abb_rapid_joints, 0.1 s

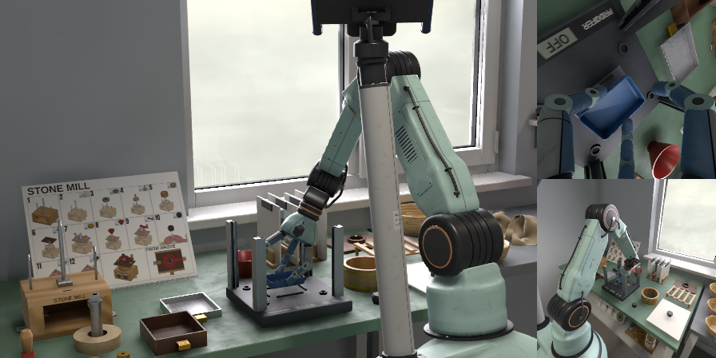R joints 1 21 114 48 41 -61, 443 115 81, 9 49 -87, 92 30 26, 67, tips 0 -39 147, 42 24 146, -32 20 147. Torso joints 231. Base. Camera -1037 1006 665, 85 -49 -20, -51 -86 -2
MoveAbsJ [0.9,20.6,113.8,48.0,41.2,-60.6], vmax, fine, tool0;
g_MoveTo 67.2;
Set_thumb [0.0,-38.7,146.5];
Set_index [42.0,23.7,146.2];
Set_middle [-32.1,19.9,147.1];
Set_torso [230.7];
Set_base [0.0,0.0,0.0];

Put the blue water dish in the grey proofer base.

MoveAbsJ [1.2,21.9,113.3,47.8,41.6,-61.1], vmax, fine, tool0;
g_MoveTo 52.0;
Set_thumb [0.0,-29.9,144.4];
Set_index [42.3,23.8,146.2];
Set_middle [-24.2,8.4,143.8];
Set_base [0.0,0.2,0.0];
